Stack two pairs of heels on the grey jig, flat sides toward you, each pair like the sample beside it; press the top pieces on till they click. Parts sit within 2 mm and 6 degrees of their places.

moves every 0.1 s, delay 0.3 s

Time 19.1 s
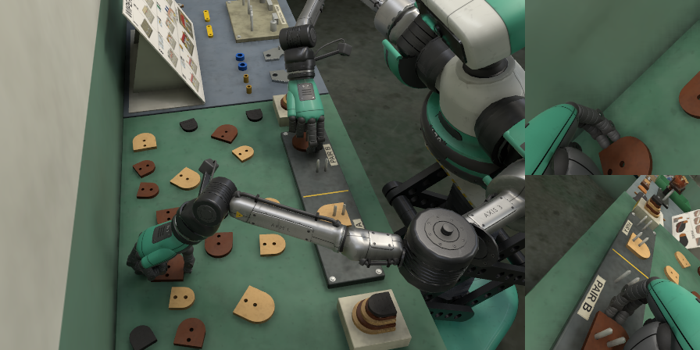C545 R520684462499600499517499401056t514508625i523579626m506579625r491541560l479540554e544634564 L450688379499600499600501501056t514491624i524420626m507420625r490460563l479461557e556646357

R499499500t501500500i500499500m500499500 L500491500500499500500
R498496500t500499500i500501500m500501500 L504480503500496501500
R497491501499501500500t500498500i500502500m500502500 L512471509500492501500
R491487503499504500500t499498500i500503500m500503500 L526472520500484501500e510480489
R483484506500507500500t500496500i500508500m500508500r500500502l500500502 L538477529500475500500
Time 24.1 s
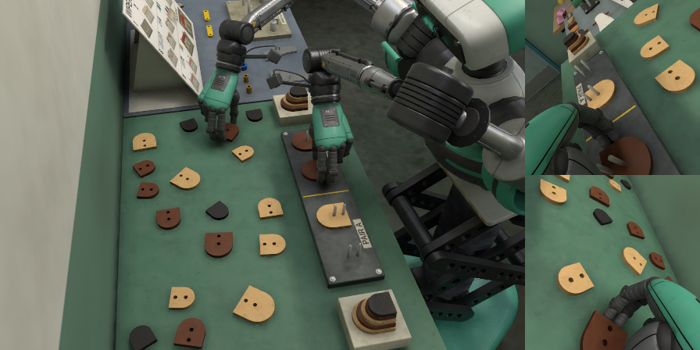C545 R472687476500600499458499409052t515508624i524575625m506575625r490541561l479540555e539632558 L524684438499600497483503598058t514492624i524419625m507419626r490459560l479460554e555609395

R526483469500473500500 L488471471500523500500t501504500r500501504l500500503e517484469
R531489464500468500500 L482482458500534500500r500501503e520490452
R532492461500465500500 L479492450500540500500r500500502l500500502e523498441
R532494460500464500500 L478496448500542500500r500500502e528504438
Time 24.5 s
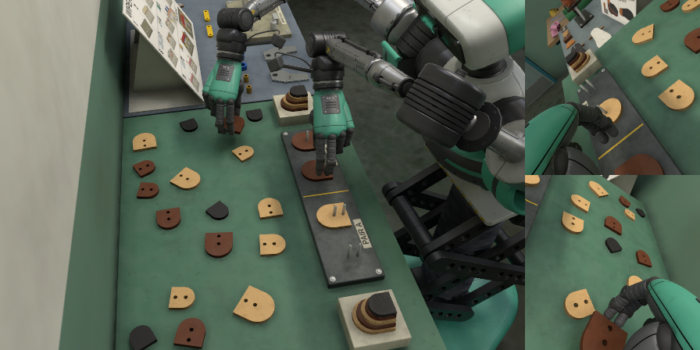C545 R479677468500600499484499401052t515508624i524575625m506575625r490541560l479540554e536628554 L522671432499600498500502600072t514498624i524410625m507410626r490460563l478460556e559605386

R534495460500463499500 L478499448499542500500e534511435
R534494461500464499500 L478499448499542500500e539518436
R533494461500464500500 L478500448499542500500l501501501e544525439
R533494461500464500500 L479500448500542500500e545532446
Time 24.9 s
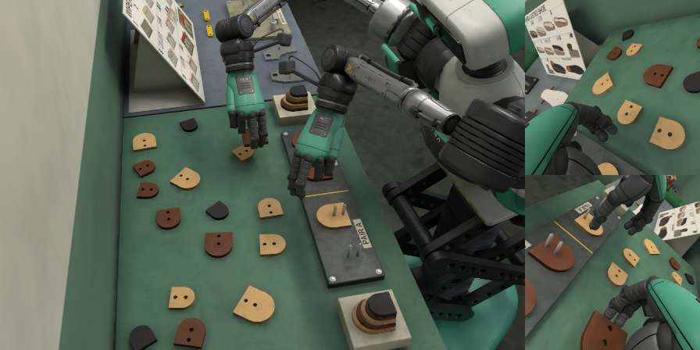C545 R491674453500600499528499404052t515508624i524575625m506575625r490541560l479540554e529626546 L514669414499600499549501587073t515498624i524409625m507409626r490460565l478460558e566605367

R534495461500464500500 L479501448500542500500e545535454
R533494461500465500500 L478499448500542501500e541534464
R532495463500466500500 L479500449500540501500e531531475
R531494464500467500500t499506500r499500499 L480501451500539501500e519527484
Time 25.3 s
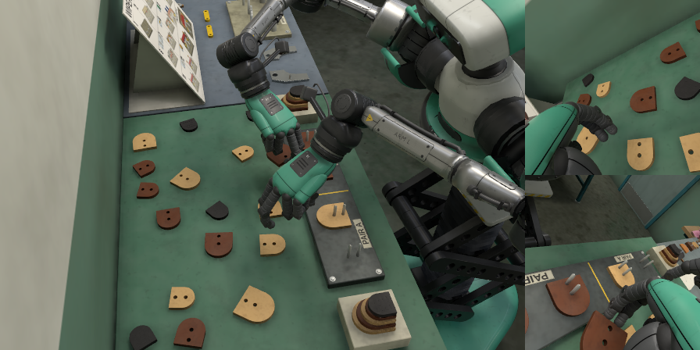C545 R504672437500600499573499431052t515508624i524575625m506575625r490541560l479540554e521625528 L506669393500600500590500543073t515498624i524409625m507409626r490460566l479461559e583614343

R530496465500467500500 L480507453500538500500e508524490
R529497465500468500500 L480512455500537501500e497520495
R527501468500471500500 L484523465501529501500e493517498
R523506474500476500500 L491533479500517501500e495515499
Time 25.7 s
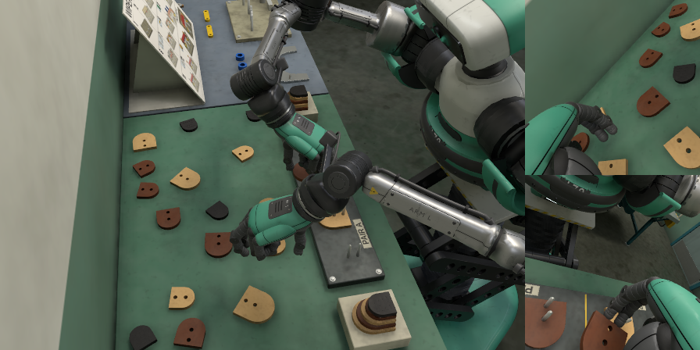C545 R518669422500600499597500474052t515508624i524575625m506575625r490541560l479540554e517624506 L497670373500600500599500487073t515498624i524409625m507409626r490460566l479461559e596627332

R516510483500483500500 L497535492500508501500e498514498
R508510491499491501500 L499525498e501508498
R503508497 L500513500
R501504500500499500500 L500505501
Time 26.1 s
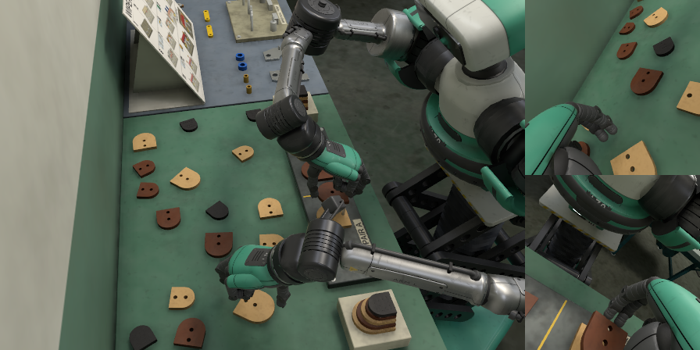C545 R528671408501600500599499516052t514508624i524575625m506575625r490541560l479540554e521626481 L491682361499600501588501453073t515498624i524409625m507409626r490460566l479461559e594636330

hold
hold
hold
hold
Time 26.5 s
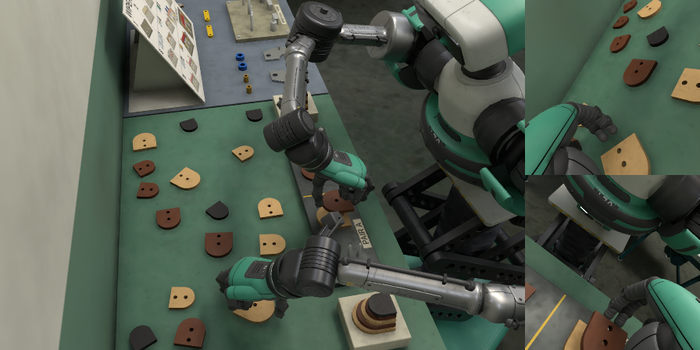C545 R529673408500600499598500519052t514508624i524575625m506575625r490541560l479540554e521627480 L491685361499600501588502453073t515498624i524409625m507409626r490460566l479461559e594636330

hold
L501499501
hold
Rt501506500
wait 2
R500502500 L500505500499500499500t500496500i500506500m499504499
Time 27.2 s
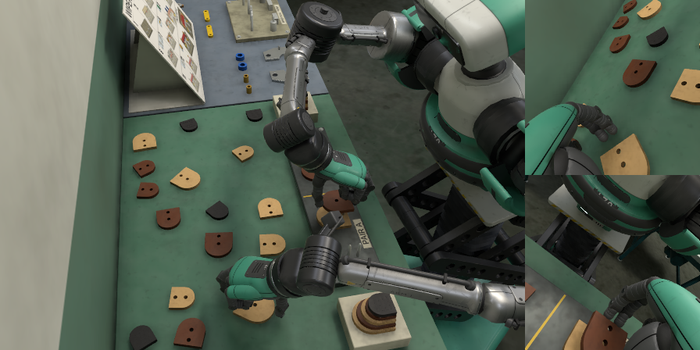C545 R529673407500600499598500519052t514508624i524575625m506575625r490541560l479540554e521627480 L491685361499600501588502453073t515498624i524409625m507409626r490460566l479461559e594636330

R500503500499501500500 L500510500t500494500i500507500m499505499
R500505501 L500511501i500506500m500505500
R500507501 L500508501t500495500i500506500m500505500
R500510500 L500505500t500495500i500506500m500505500
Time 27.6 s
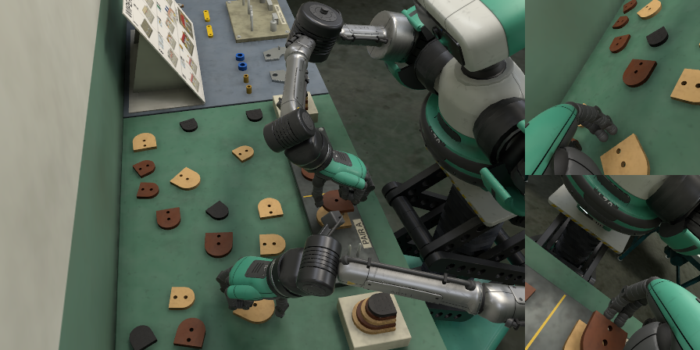C545 R529673407500600499598500519052t515508624i524575625m506575625r490541560l479540554e521628480 L491686361499600501588501453071t515497624i524411625m507410625r490460566l479461559e594636330

R500511500 Li500506500m500505500
R500512500 Lt500499500i500499500m500505500
R500512500 Lt500497500i500501500m500501500
R500510500 Lt500493500i499502500m500501500r500500498l500500498
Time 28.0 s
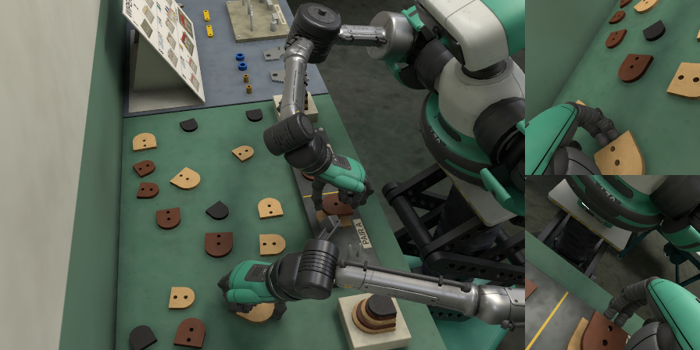C545 R529676408500600498598500518052t515508624i524575625m506575625r490541560l479540554e520629480 L491689361500600500588500453060t515492624i524418625m506417625r490460566l479461559e593637330

R500506500 Lr500500497
Li500503500r500500497l500500497
Lm500502500r500500497
hold
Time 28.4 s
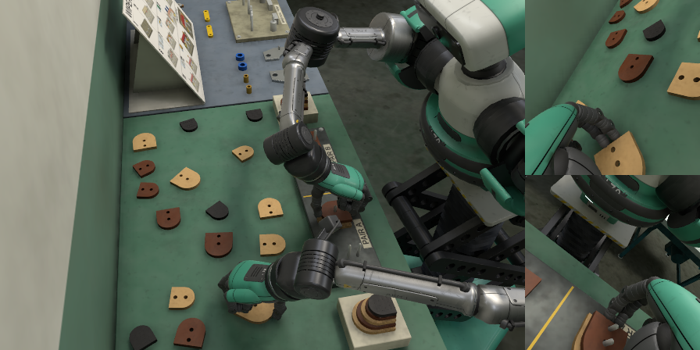C545 R529682408500600499598500518052t515508624i524575625m506575625r490541560l479540554e519631480 L491689361500600500588500453059t515493624i524419625m506419625r490460565l479461558e593637330

Lr500499498l500499498
Rt501504500m500498500
Rt500501500i500499500m500499500 L501499500
R499498500500499500500t500499500i500501500m500501500 L501493500
R497493502500497500500t500499500i500502500 L502482501500503501500
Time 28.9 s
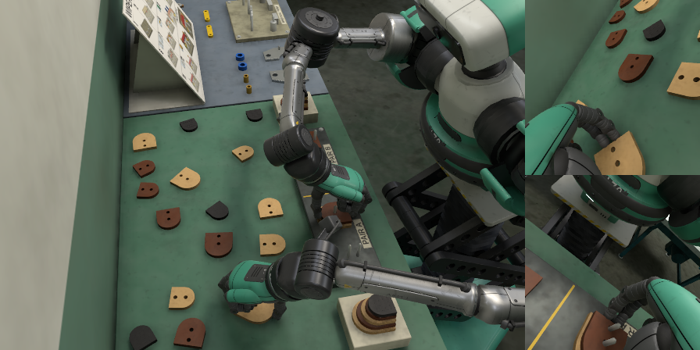C545 R529682408500600499598500518052t515508624i524575625m506575625r490541560l479540554e519631480 L491689361500600500588500453059t515493624i524419625m506419625r490459561l478460555e593637330

R494487507500494500500t500498500i500502500m500502500 L505474502500507501500
R486485516500486500500t500497500i500502500m500502500 L510473505500516500500
R476486524501477500500t500494500i500510500m500511500r500500502l500500502 L515478509500525499500
R466489530501468500500t500497500i500510500m500511500r500499504e504491498 L519486511500532499500e495499502
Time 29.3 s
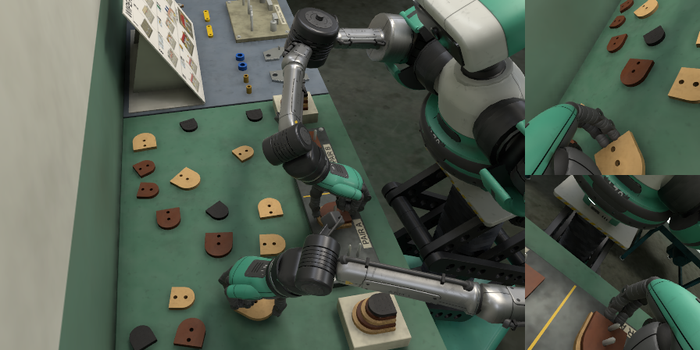C545 R528680408501600499598500521055t515507624i524577625m506576626r490541560l479540554e520631480 L492684361499600500587501450058t515492624i524419625m506418625r490459561l478460554e594637330

R462494532501463500500t501500500r500499505e513470495 L521491512500536499500e492498503
R459496532501460501500t500503500r500499503l500500502e523453490 L522493513500538500500
R456495530501459501500t500503500r500500502e526457488 L524495513500539499500
R454494527501459501500l500500502e519472492 L524495513500540499500
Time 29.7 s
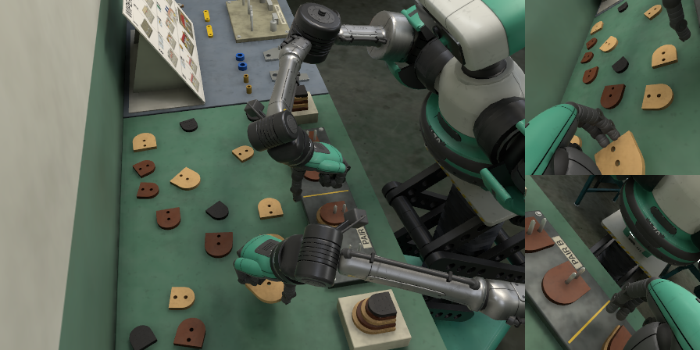C545 R517675419502600499584499554069t515502624i524586626m506586626r490540563l478540556e520629481 L498676364500600500563500422058t515492624i524419625m506418625r490459561l478460554e593636330

R453494525501458501500 L523494514500540499500
R453495522501458501500r500500501 L523495514500540499500
R453495518501458501500 L523494514500540499500
R452495513501458501500l501499501 L523494513500540499500e483497509
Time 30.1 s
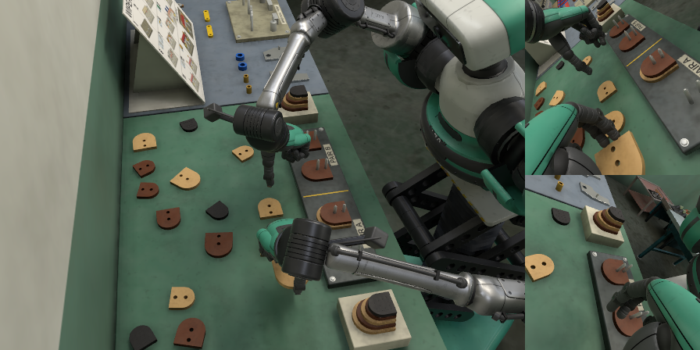C545 R499673430502600500541500591067t515505624i524587625m506588626r490540565l478540558e528613477 L508674370499600500512500401058t515492624i524419625m506418625r490459561l478460554e589636332

R452495510501458502500 L524495513500540499500e485494509
R451495507501458502500 L524494513500540500500e488494508
R451496504500458501500e492503521 L523494514499540500500e489496509
R451501500500459501500e487511522 L523495514499539499500e489495508
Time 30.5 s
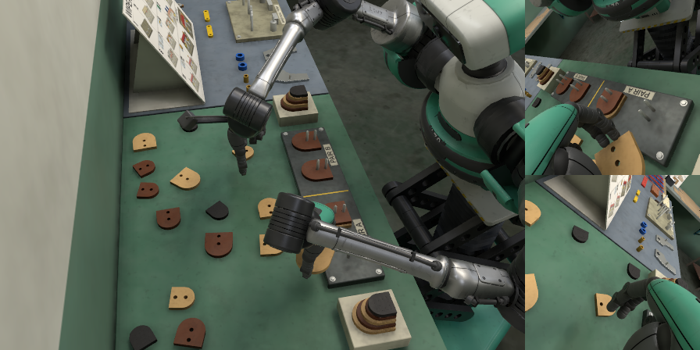C545 R480671437502600501482499598067t515505624i524587625m506588626r490540566l478539559e528611482 L517671375500600501457500410058t515492624i524419625m506418625r490459561l478460554e583636335

R453510498500462502500e484519523 L522496513499538499500e493483509
R466523497500472502500e485522517 L520501511499534499500e497476508
R482533498499485501500e487522512 L517505509500528499500e499480508
R493532498499494501500e490520507 L511509506500519499500e500489504
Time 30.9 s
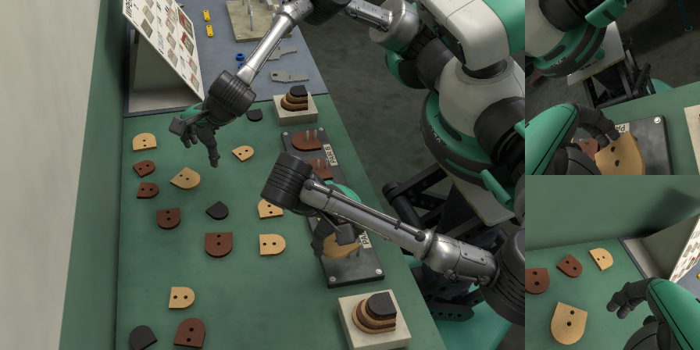C545 R460671439501600502431499572067t515505624i524587625m506588626r490540566l479539559e524612489 L527669380500600501415500447058t515492624i524419625m506418625r490459561l478460554e578634338

R498524499e493514505 L506511503500510500500
R500513499 L503509501
L501504500t501494500r500499499
L500500500500500500500
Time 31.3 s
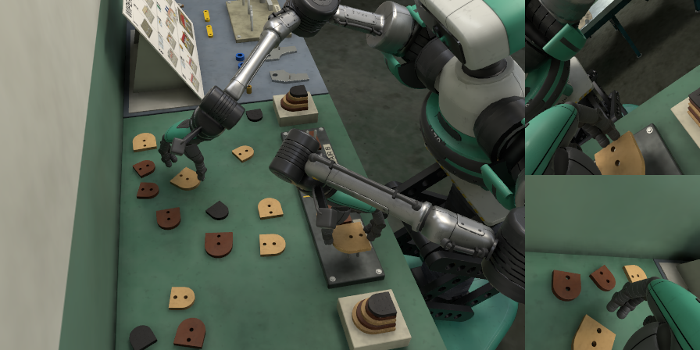C545 R452683438500600502418499557067t515505624i524587625m506588626r490540566l479539559e519621494 L533672384500600501402500480058t515492624i524419625m506418625r490459561l478460554e578626341

hold
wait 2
R500504499500499500500t500505500i500495500m500495500 L500501500
R501509499 L500503500500500499500
R501510499t500505500i500495500m500495500 L500505500
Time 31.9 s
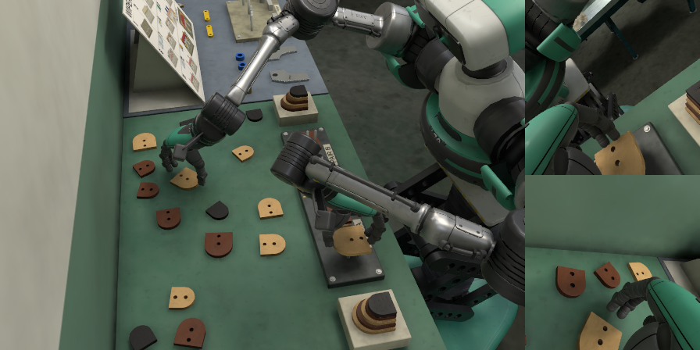C545 R452685438499600502418498557067t515505624i524587625m506588626r490540566l479539559e518623495 L533674384500600501402500482058t515492624i524419625m506419625r490458560l478460554e577627340

R500508500t500504500i500495500m500495500 L500507500
R500505500t500504500i500495500m500495500 L500511500
Rt500504500i500495500m500495500 L500515500
Rt500499500i500499500m500495500 L500517500
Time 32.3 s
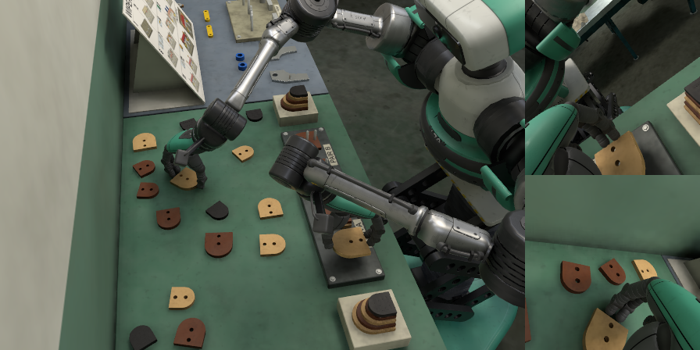C545 R452688438499600502418498557057t515510624i524582625m506582626r490540566l479539559e518624495 L533675384501600501402501482058t515492624i524419625m506419625r490458560l478460554e577628340

Rt500503500i500499500m500498499r500500499 L500517500
Rt500506500i500498500r500500497l500500498 L500512500e499502500
Ri500497500 L499507500e501498500
Rt501507500m500498500r500500497l501500497 Le501498500
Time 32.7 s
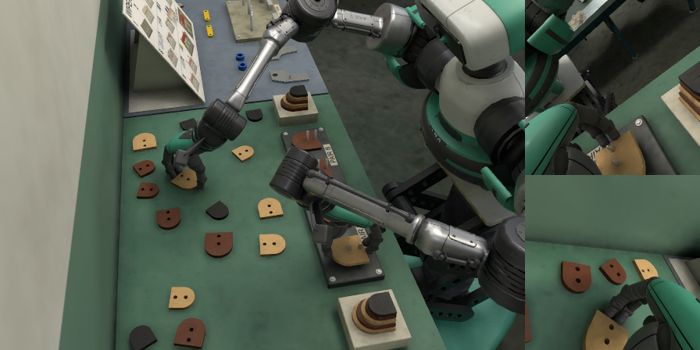C545 R452688438499600501418499557053t515510624i524578626m506578626r490540566l479539559e518625495 L533682384501600501402501482058t515492624i524419625m506419625r490458560l478460554e576631340

Rr500500497
Rl500501498 L500500500
Rr500501498
Lt500495500
R500500501 L500499500t500498500i500501500m500501500
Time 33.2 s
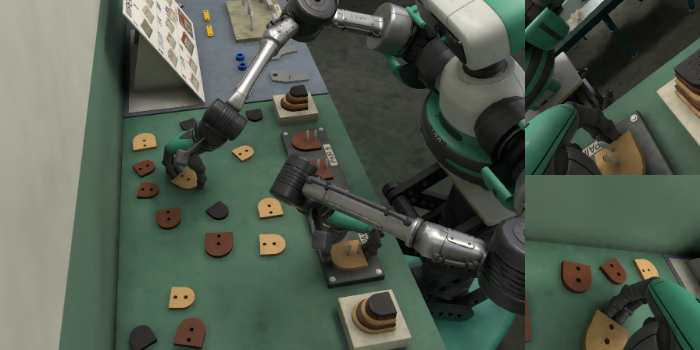C545 R453688438499600501418499557052t515511624i524578626m506578625r490540562l479539556e518625495 L533684384501600501402501482058t515492624i524419625m506419625r490458560l478460554e576631340

R500496501 L500497500t500501500i500499500m500499500
R501488501500501501500 L500490500t500501500i500498500m500498500
R503480501500503501500 L499482500500499500500t500502500i500498500m500498500
R509476503500508501500 L496471501500494500500t500503500i500497500m500497500
